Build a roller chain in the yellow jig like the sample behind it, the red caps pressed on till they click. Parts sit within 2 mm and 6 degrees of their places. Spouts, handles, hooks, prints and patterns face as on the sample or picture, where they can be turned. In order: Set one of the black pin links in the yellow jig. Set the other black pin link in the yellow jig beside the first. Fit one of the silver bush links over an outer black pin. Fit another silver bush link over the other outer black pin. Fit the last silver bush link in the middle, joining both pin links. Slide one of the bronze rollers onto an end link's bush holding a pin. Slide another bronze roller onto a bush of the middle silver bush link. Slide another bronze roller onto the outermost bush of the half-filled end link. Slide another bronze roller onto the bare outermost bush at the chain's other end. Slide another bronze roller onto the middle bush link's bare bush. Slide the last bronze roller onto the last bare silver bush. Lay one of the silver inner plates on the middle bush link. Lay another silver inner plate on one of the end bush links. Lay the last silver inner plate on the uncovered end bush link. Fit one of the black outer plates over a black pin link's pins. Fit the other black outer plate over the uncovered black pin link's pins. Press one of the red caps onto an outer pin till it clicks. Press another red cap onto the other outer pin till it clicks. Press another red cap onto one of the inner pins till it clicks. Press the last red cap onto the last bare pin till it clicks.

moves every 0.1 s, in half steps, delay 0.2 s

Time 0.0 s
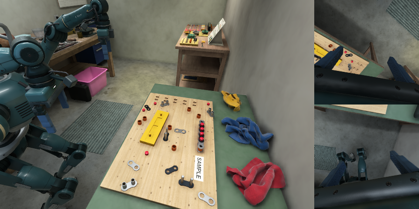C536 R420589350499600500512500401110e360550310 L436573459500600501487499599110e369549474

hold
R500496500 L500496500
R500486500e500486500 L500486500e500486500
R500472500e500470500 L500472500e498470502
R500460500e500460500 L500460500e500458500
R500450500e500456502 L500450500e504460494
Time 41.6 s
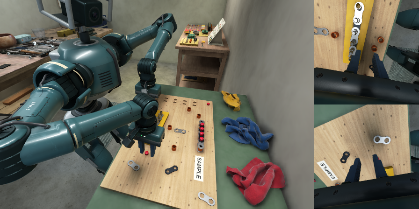C536 R491624345500600500406500535030e432560298 L487623412501600500406501534030e512538476

L492552506
L496538502500502502500
L498528502
L500520500500500500500
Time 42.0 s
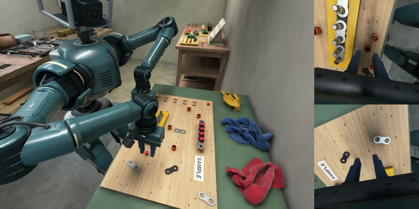C536 R491625345500600500406500535030e432560298 L483635415500600501406500534030e514543473

L502514500
L500510500
hold
hold
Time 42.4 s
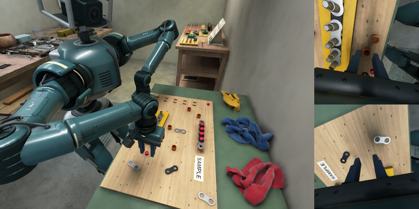C536 R491625345500600500406500535030e432560298 L483639415500600501406500535030e515545471

hold
L500504498
L502508498
L502514498
L500520500
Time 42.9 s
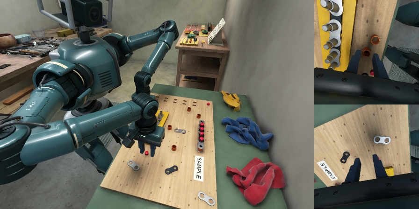C536 R491625345500600500406500535030e432560298 L483640415500600501406500535030e515546471

L500522500
L500522500
L500518500e500504492
L500510500
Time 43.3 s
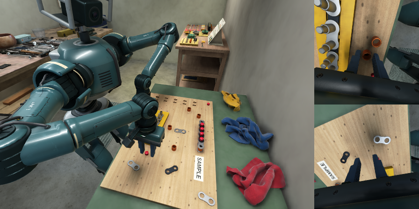C536 R491625345500600500406500535030e432560298 L483644415500600501406500535030e515549469

hold
hold
hold
L500502500500500500470
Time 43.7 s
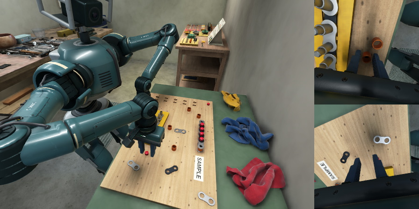C536 R491625345500600500406500535030e432561298 L483646415500600501406500535030e515549468

hold
hold
hold
L502494500
L502482500
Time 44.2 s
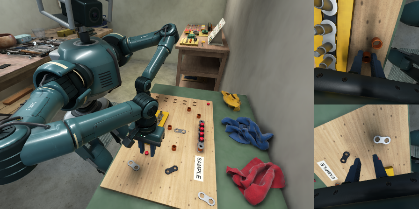C536 R491625345500600500406500535030e432561298 L483646415500600501406500535020e515549469

L508460498
L518434497
L540426496
L560434493
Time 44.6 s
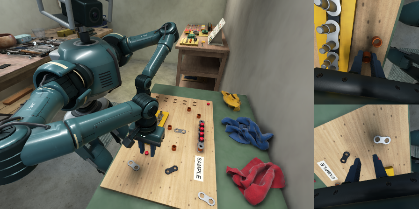C536 R491625345500600500406500535030e432561298 L484640415500600501406500535020e514544472

L568454490
L564472491
L548494493
L530510496
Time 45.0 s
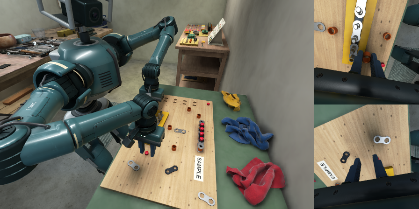C536 R491625345500600500406500535030e432561298 L497628413500600501406499535020e514542480

L516518499
L508516500
L502512498
hold
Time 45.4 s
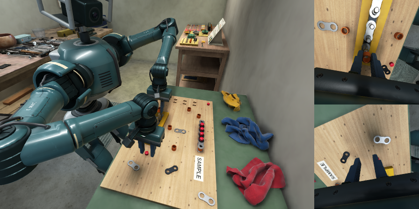C536 R491625345500600500406500535030e432561298 L502630413500600501406499535020e515544480

hold
hold
L500504500
L500510500e500498496
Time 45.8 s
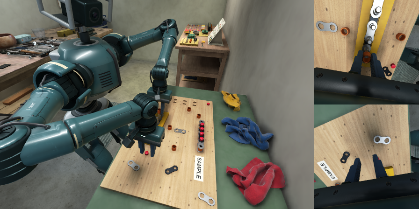C536 R491625345500600500406500535030e432561298 L503631412500600501406500535020e515545480

L500518500500498502500
L500522500
L500520500500500500500
L500512500
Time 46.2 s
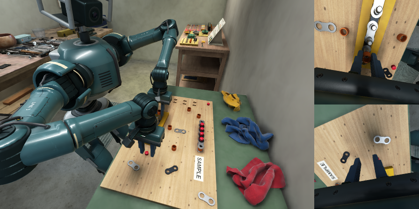C536 R491625345500600500406500535030e432560298 L503634412499600501406499534020e516546479

L500510500
L500514500
L500522500
L500528500
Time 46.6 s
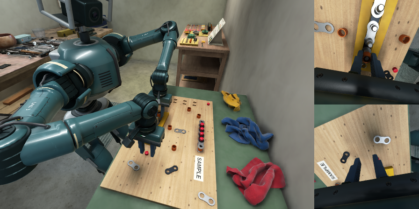C536 R491625345500600500406500535030e432560298 L503637412499600501406499534020e516547478

L500522500
L500512500
hold
hold
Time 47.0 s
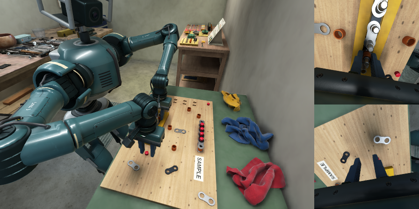C536 R491625345500600500406500535030e432560298 L502641412500600501406499534020e517550477

L500502500500500500510
L500502500500500500506
hold
hold
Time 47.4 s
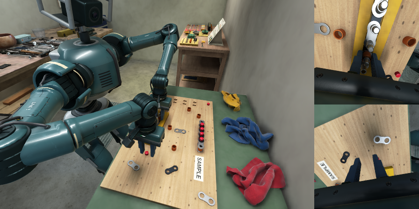C536 R491625345500600500406500535030e432560298 L502641412500600501406500534026e517550477

R500500502 L500500500
R499502510 L500490500
R495504522 L500472502
R490506543e522490507 L504446504
R485508561e537484514 L510432505
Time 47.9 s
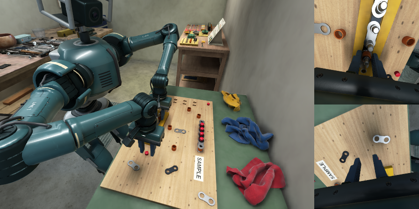C536 R490625347500600500406500535030e434560298 L503639412500600501406499534026e516549477

R482508579 L537452520
R481510589 L564484537500500500505
R479512595 L580504544
R479512593 L583508546
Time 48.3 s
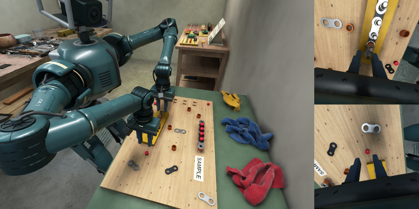C536 R487627363501600500406501535030e444557302 L510629416500600500406500534031e515545486

R479512593e581486552 L582508544e500512540
R479512593e581486560 L582508544
R479514593e582494570 L580508544
R479516591500498502500e578498572 L578510544
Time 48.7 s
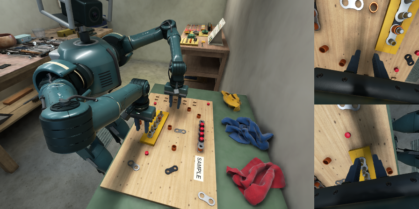C536 R482629383501600499406501534030e461554313 L527631426499600500406499534031e516548495

R482518581 L570508540
R484520571 L560508533
R487520555 L543516522
R490520543 L527526515
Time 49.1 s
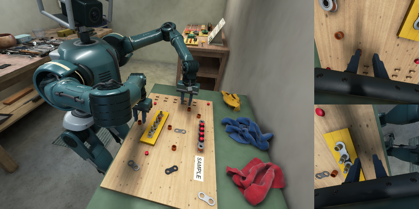C536 R478633400500600499406500534030e476555329 L543633434499600500406499534031e516552500

R494522528 L514528507
R497522516 L506524502
R498518506 L500518500
R500512502 L500512500
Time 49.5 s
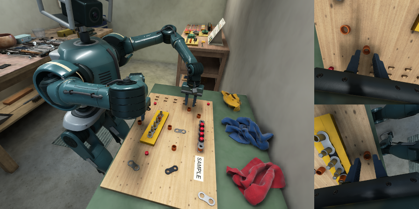C536 R477638407500600499406500534030e482558336 L546638436499600500406499534031e517556500

R500506500 L500508500
R500504500
hold
hold
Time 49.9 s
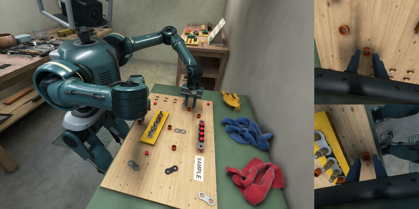C536 R476640407500600500406500534030e482559337 L546640436500600500406500534031e517557500

hold
R500502500
R502508500500502500500
R502516500
R500520500
R500522498
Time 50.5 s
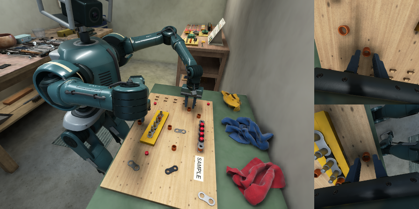C536 R477641407500600500406500534030e483560337 L546640436500600500406500534031e517557500

R500522498
R500518500
R500510500
R500504500
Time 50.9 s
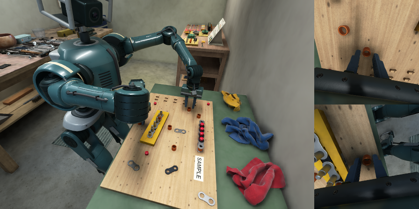C536 R477645407500600500406500534030e483563337 L546640436500600500406500534031e517557500

R500502500
hold
hold
R500502500500500500470
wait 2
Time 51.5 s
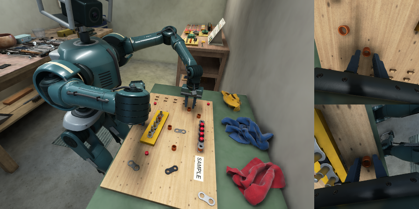C536 R477646407500600500406500534029e483564337 L546640436500600500406500534031e517557500

hold
R500494500
R502482500
R514462493
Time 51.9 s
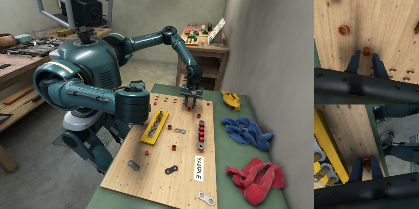C536 R477646407500600500406500534020e483563337 L546640436500600500406500534031e517557500

R531442482e479458475
R549434475
R561438471
R564450468
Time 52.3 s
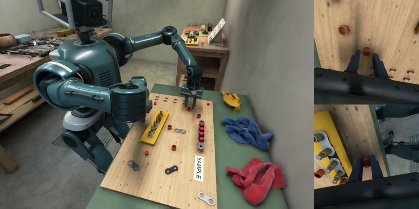C536 R481637405500600500406500534020e479556333 L546640436500600500406500534031e517556500

R557466471
R543486478
R529506484500498498500
R516516491
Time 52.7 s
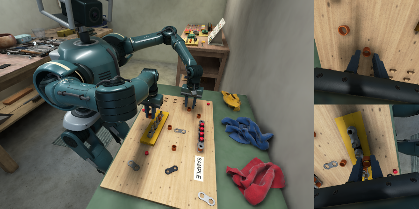C536 R494627399499600500406500534020e475554328 L546640436500600500406500534031e517557500

R508516498
R502512500
hold
hold
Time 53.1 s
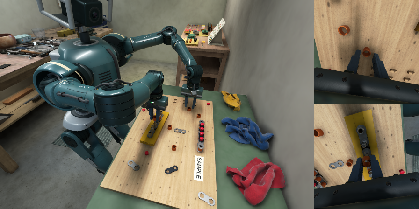C536 R497630397500600500406500534020e476556327 L546640436500600500406500534031e517556500

hold
R500504502498500502500 L500504498
R500508502 L500508498
R500516500498500502500 L500514500
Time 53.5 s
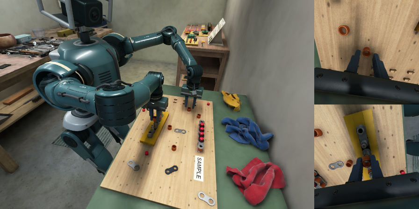C536 R497631397500600499406500534020e476556328 L546640436500600500406500534031e517557499

R500522500 L500520500
R500520500 L500524500
R500514500 L500522500
R500510500 L500516500
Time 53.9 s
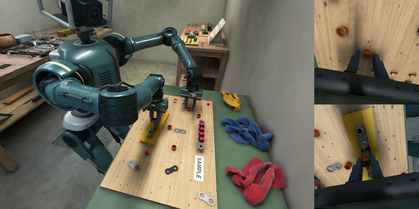C536 R497635397499600498406499534020e477558329 L546644436500600501406500535031e518559499

R500512500 L500510500
R500522500e504504504
R500528500
R500522500
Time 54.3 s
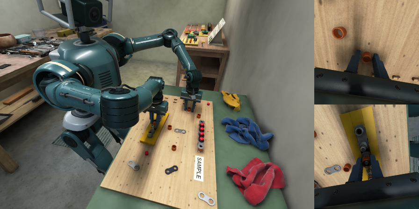C536 R497638397499600498406499534020e478559329 L546646436500600500406500534031e518560498

R500514498
hold
R500502500
hold
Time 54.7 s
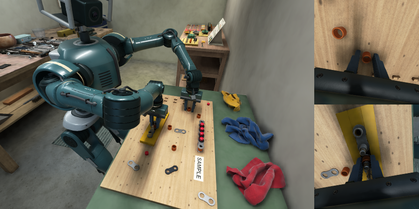C536 R497641397499600499406500534020e478561329 L546646436500600500406500534031e518560498

hold
R500502500500500500510 L500502500500500500469
R500502500500500500507
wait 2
R500494500
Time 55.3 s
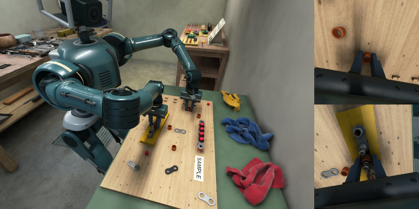C536 R497641397499600499406500534026e478561329 L546646436500600501406499534020e518560498

R500480500
R502456498
R504432496
R513420481 L502496500
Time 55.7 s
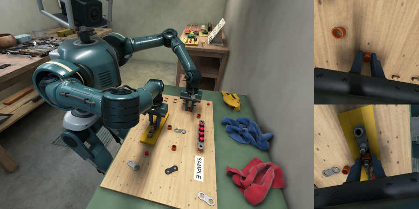C536 R497637397499600498406500534027e477558329 L546646436500600501406499534020e518560498

R528424458 L498484498
R543440438502500500505 L483468491
R554464425 L459456482
R558492419 L437456475e492460496
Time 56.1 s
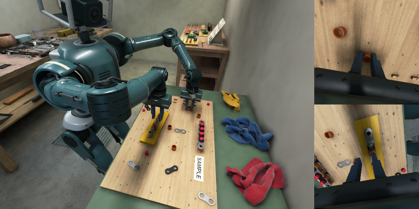C536 R502621389499600499406500534031e471552323 L545643435500600500406500534020e518558499

R558516417 L420460470
R550536425e487518483 L412466467
R539554444 L410470465
R528562464 L412476465
